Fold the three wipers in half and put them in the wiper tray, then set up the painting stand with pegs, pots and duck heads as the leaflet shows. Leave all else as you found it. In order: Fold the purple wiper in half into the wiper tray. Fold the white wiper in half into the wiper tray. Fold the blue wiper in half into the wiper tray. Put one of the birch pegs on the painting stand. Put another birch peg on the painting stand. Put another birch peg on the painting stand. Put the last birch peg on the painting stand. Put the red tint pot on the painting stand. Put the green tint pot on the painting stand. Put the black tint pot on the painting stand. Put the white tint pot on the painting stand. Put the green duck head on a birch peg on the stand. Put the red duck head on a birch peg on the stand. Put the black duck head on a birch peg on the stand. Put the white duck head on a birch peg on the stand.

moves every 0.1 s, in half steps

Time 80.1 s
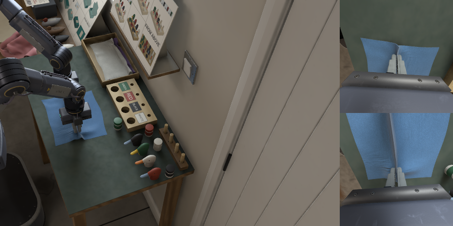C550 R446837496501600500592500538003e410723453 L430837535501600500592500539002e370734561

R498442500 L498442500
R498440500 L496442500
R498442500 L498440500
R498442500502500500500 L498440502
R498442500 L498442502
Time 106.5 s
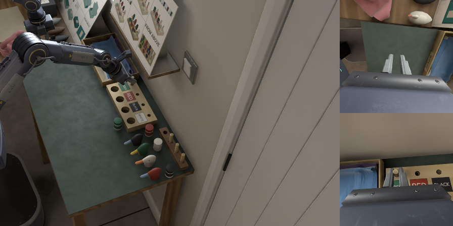C550 R499831562558577528543500410012e412744504 L401814590508600504590491543018e327719579

hold
R500506498
R500510498
R500514498
R500516498
hold
R500518498
hold
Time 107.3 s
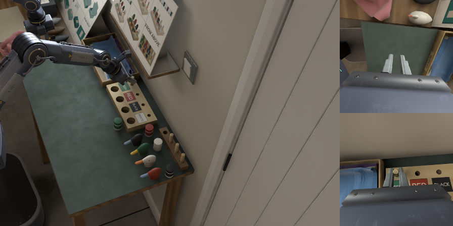C550 R498831562559576528543500410012e412744505 L401814589508600504590491543018e327719579

hold
hold
R500514498
R500510498500500502522
hold
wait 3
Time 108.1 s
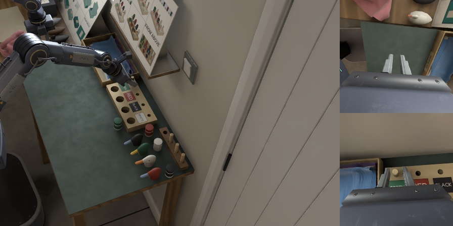C550 R499833562558577528543500410034e413745505 L401814590508600504590491543018e327719579

hold
R496496498
R494492497
R490486495
R485476492
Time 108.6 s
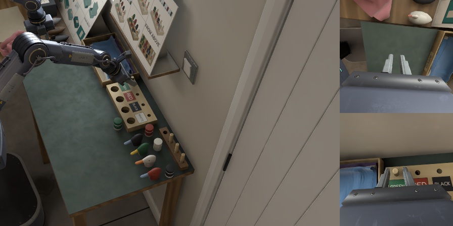C550 R498831561558577528543500410034e412743504 L401814590508600504590491543018e327719579

R479470490
R477466487
R477468487
R483474490
R487482493
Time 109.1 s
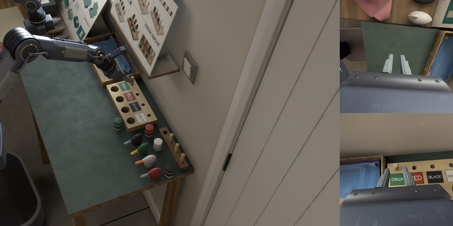C550 R493824559558577528543500410034e407737501 L401814590508600504590491543018e327719579

R492490495
hold
hold
hold
R505498490
R512498479
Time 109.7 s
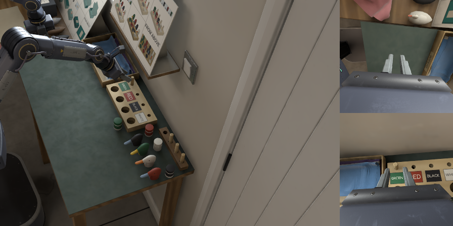C550 R492823558558577528543500410034e407736500 L401814590508600504590491543018e327719579

R524496460
R534496445
R544494426500502500500
R551494415
R554494411
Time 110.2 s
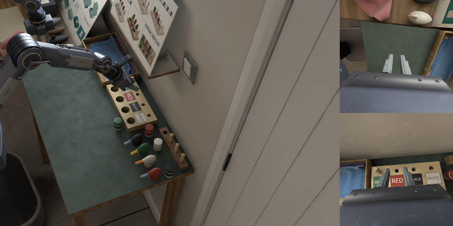C550 R502822543558577527542500409034e414734489 L401814590508600504590491543018e327719579

R556494410
R554494413
R552494409
R548498411
R546498408
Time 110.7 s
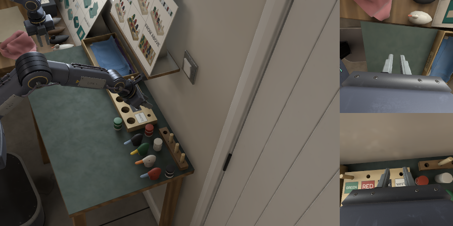C550 R516821520558577527542500409034e423735471 L401814589508600504590491543018e327719579

R544500408
R542500408
R542502408
R540502414
R539504422
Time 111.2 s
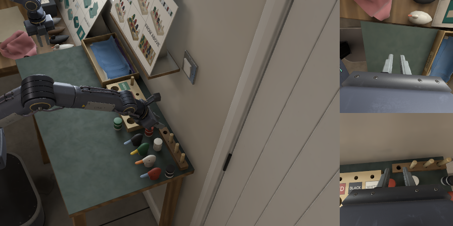C550 R528822496558577527542500409034e429740453 L401814589508600504590491543018e327719579

R537510434
R533518457
R528522481
R524526499
R521524506
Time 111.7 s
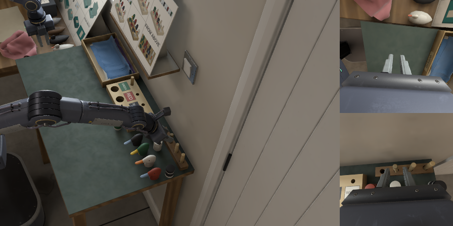C550 R537827486558577528542501409034e435749448 L401814589508600504590491543018e327719579

R517522510
R513518507
R508512505
R504506502
hold
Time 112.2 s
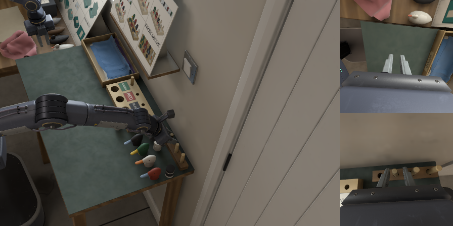C550 R540831488558577528542500409034e438754450 L401814589508600504590491543018e327719579

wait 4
R498498502
hold
R498498502
hold
hold
R498496502500500498466
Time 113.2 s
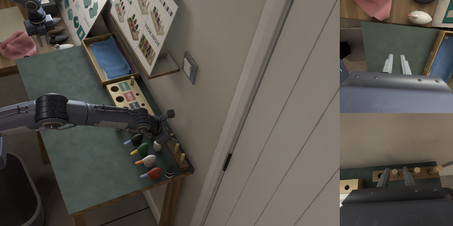C550 R540831489558577527542500409034e438754450 L401814589508600504590491543018e327719579

hold
hold
hold
hold
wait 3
R498496500
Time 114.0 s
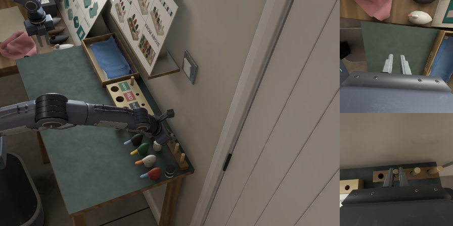C550 R540831489559576528542500409012e438754450 L401814589508600504590491543018e327719579

R498490500
R498480500
R498474500
R496470504498500502500
R493468509
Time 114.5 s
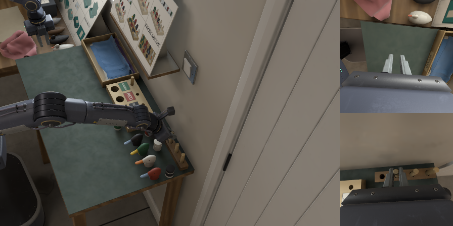C550 R540827489558577527542500409012e437752450 L401814589508600504590491543018e327719579

R483472526
R473480541
R463484562
R458490574
R453494581
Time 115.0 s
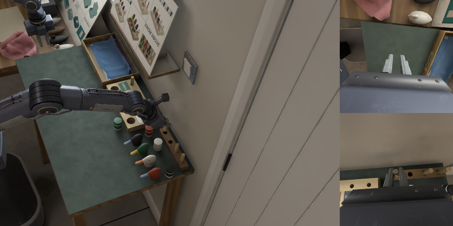C550 R533822501558577527542500409012e433745458 L401814589508600504590491543018e327719579

R453494579
R451494577
R452496573
R452498573
R454500569
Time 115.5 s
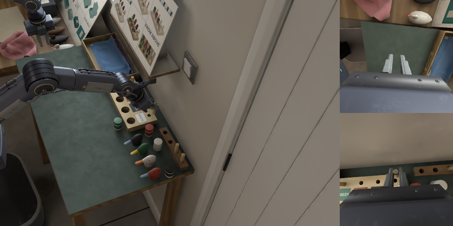C550 R521822521558577527542500409012e427739472 L401814589508600504590491543018e327719579

R454498569
R454498569
R456500568
R457502564
R462502556
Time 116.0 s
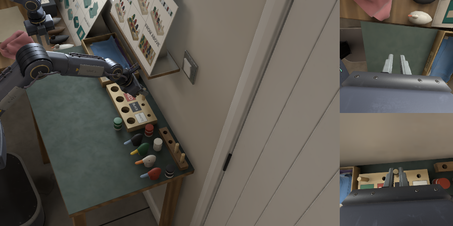C550 R510822539558577527542500409012e419737486 L401814589508600504590491543018e327719579

R469504545
R480508532
R485510523
R493506513
R495502508
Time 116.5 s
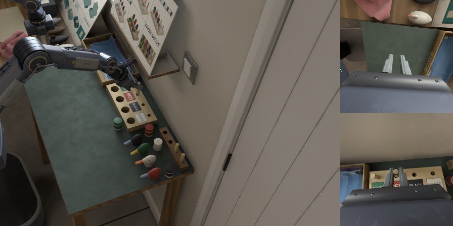C550 R505824548558577527542500409012e416738493 L401814590508600504590491543018e327719579

hold
hold
R498498498
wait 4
R498500496
hold
hold
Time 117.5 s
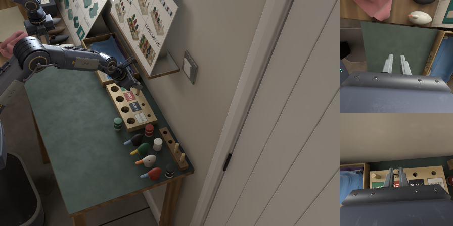C550 R505824548558577527542500409012e416739493 L401814589508600504590491543018e327719579

hold
R500498500
hold
R500502502
hold
R498504500
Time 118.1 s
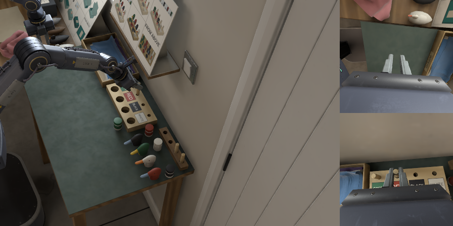C550 R505825548558577527542500409012e417739493 L401814589508600504590491543018e327719579

R498504498
R498504498
R498504498
R498506498
R498508500
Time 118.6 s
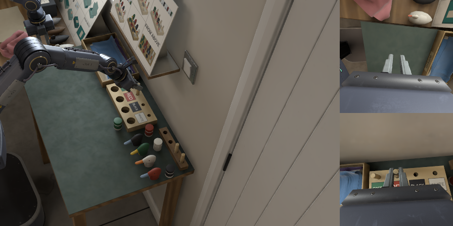C550 R505826548558577527542500409012e417739494 L401814589508600504590491543018e327719579

R500512500
R500518500
R500522498
R500500500
hold
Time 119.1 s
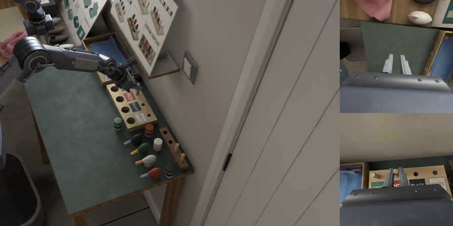C550 R505827548558577527542500409012e417740494 L401814589508600504590491543018e327719579

hold
R500494498
hold
hold
R500498500
R500502498
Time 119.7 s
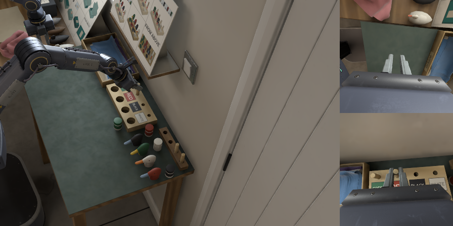C550 R505826548558577527542500409012e417740494 L401814589508600504590491543018e327719579

R500506498
R500508498
R498508498
R498506498
R498506498
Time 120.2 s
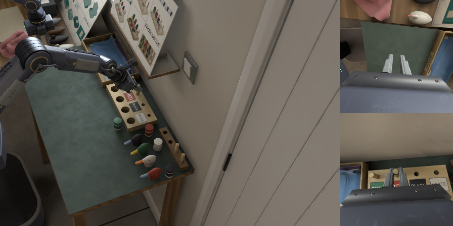C550 R505828548558577527542500409012e417740494 L401814590508600504590491543018e327719579

R500504500
R500504500
R500504498
R500506498
R500508498
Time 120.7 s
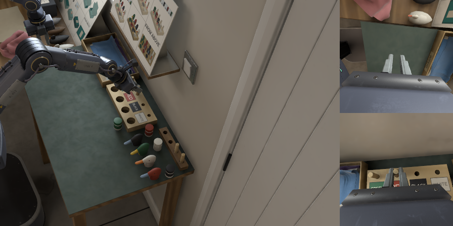C550 R505830548558577527542500409012e417741495 L401814589508600504590491543018e327719579

hold
R500502500
R500502500
hold
R500502498
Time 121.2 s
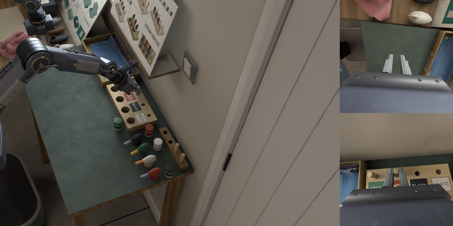C550 R505830548558577527542500409012e418741495 L401814589508600504590491543018e327719579

R500504498
hold
R500504500
R500506500
hold
R500506498
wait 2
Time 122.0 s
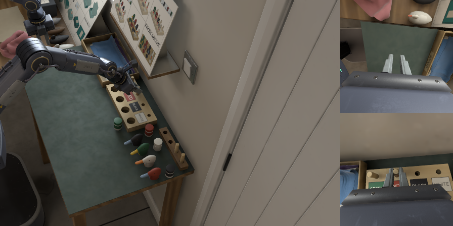C550 R505831548558577527542500409012e418741495 L401814589508600504590491543018e327719579

R498506500
hold
R500506500
R502506502
R502506500
